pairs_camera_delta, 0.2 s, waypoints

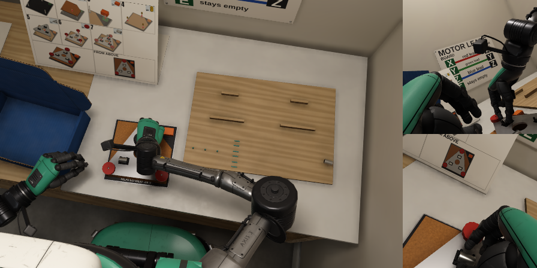R -184 10 1145, -27 25 93, 17 -94 30, 9, tips 15 30 124, 15 64 126, 6 44 74, -10 39 65, -22 39 59. L -330 88 1035, 66 -18 73, -36 77 52, 6, tips 15 -36 124, 24 -57 126, 6 -57 125, -10 -40 66, -21 -39 60. Base. Camera 1146, 0 -31 -95

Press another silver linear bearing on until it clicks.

R: position x=+0 y=-2 z=-7 grip=+1 thumb thumb_x=+0 thumb_y=+0 thumb_z=+0 index index_x=+0 index_y=+0 index_z=+0 middle middle_x=+0 middle_y=+0 middle_z=+0 ring ring_x=+0 ring_y=+1 ring_z=+0 little little_x=+0 little_y=+0 little_z=+0 | L: position x=+0 y=+0 z=+0 grip=+1 thumb thumb_x=+0 thumb_y=+0 thumb_z=+0 middle middle_x=+0 middle_y=+0 middle_z=+0 ring ring_x=+1 ring_y=+0 ring_z=+0 little little_x=+0 little_y=+0 little_z=+0 | base forward=+0 left=+0 turn_left=+0.0
